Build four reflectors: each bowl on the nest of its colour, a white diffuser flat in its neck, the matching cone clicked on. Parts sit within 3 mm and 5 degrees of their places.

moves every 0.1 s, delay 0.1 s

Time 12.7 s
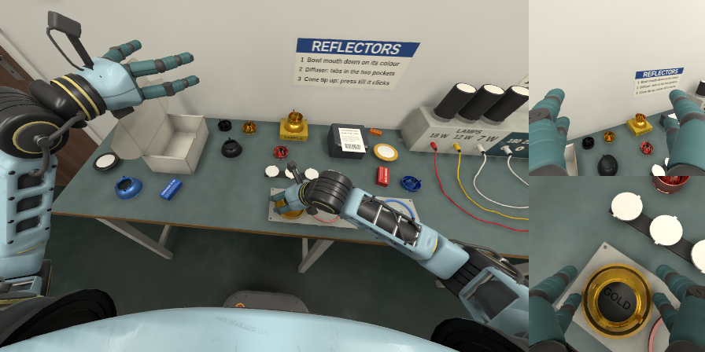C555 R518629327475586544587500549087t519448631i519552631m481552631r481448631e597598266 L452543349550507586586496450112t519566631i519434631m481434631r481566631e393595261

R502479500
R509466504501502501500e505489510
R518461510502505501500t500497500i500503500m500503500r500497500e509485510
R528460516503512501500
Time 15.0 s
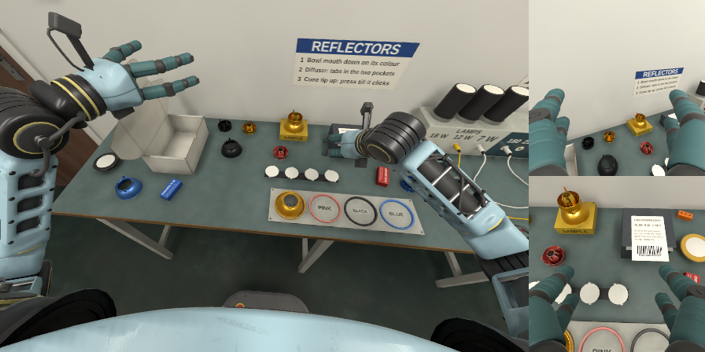C555 R557600350504577564600500494093t519445631i519555631m481555631r481445631e607587267 L452543349550507586586496450112t519566631i519434631m481434631r481566631e392595261

B501524500
B501532499
B501540499
B501547499
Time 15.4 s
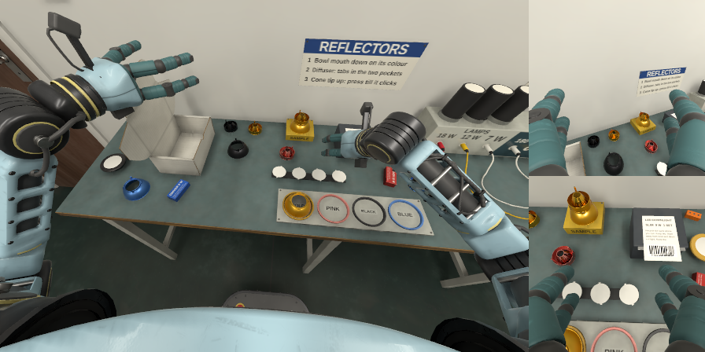C555 R556600350504577564600500494093t519445631i519555631m481555631r481445631e604587268 L452543349550507586586496450112t519566631i519434631m481434631r481566631e390595261

B502553500
B502558499
B502563499
B502567499
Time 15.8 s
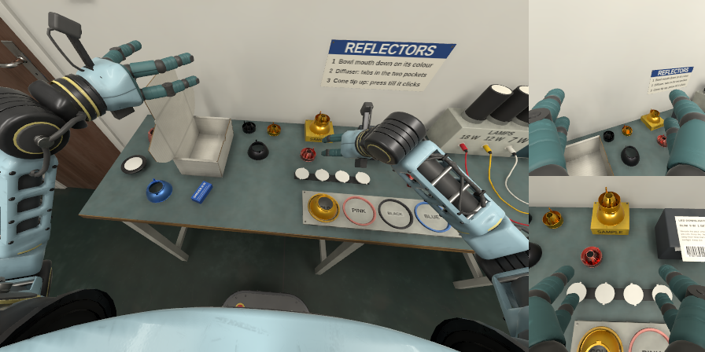C555 R557600350504577564600500494093t519445631i519555631m481555631r481445631e603587268 L452543349550507586586496450112t519566631i519434631m481434631r481566631e389595261

B502570499
B502572499
B501573499
B501572499
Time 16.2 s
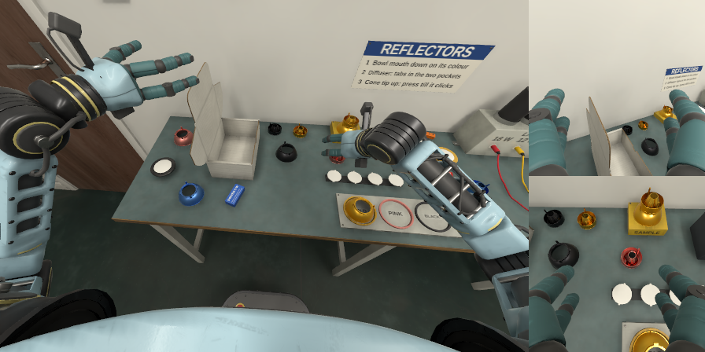C555 R557600350504577564600500494093t519445631i519555631m481555631r481445631e603587268 L452543349550507586586496450112t519566631i519434631m481434631r481566631e389595261

B502571499
B502569499
B502566499
B502561499
